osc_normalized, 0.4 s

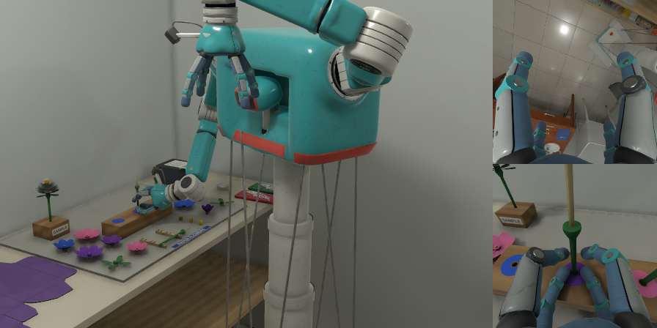R 203 -545 886, 51 -78 -36, -74 -18 -65, 26, tips 0 -19 123, 19 0 123, 0 20 123, -19 0 123. L 424 313 1393, 0 0 -100, 0 -100 0, 126, tips 0 73 123, 73 0 123, 0 -73 123, -73 0 123. Base. Camera 1009 1225 1590, -55 -78 -29, -82 57 0

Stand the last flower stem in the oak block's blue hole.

[-0.129, 0.228, 0.074, 0.062, -0.019, -0.059, 0.59, 0.000, 0.000, 0.000, 0.000, 0.000, 0.000, 0.000, 0.000, 0.000, 0.000, 0.000, 0.000, 0.000, 0.000, 0.000, 0.000, 0.000, 0.000, -1.00, 0.000, 0.000, 0.000, 0.000, 0.000, 0.000, 0.000, 0.000, 0.000, 0.000, 0.000, 0.000, 0.000, 0.000, 0.000]
